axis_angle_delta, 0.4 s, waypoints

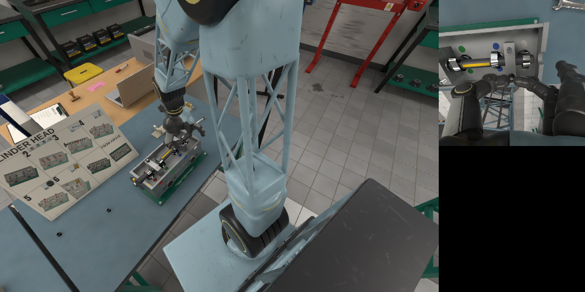R 497 -24 150, 0 0 -100, 17 -99 0, 5, tips 0 -16 158, 30 96 176, 0 13 160, -30 94 176. Base. Camera -1 158 780, 48 -37 -79, -61 -79 0

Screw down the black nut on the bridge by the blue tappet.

position: 0.1 0.1 0.0; rotation: 0.00 0.00 -1.00 39.9; gripper: 0.0; thumb: 0.0 0.5 -0.3; index: 0.0 0.0 0.0; middle: 0.0 -1.0 -0.6; ring: 0.0 0.0 0.0
base: 0.0 0.0 0.0
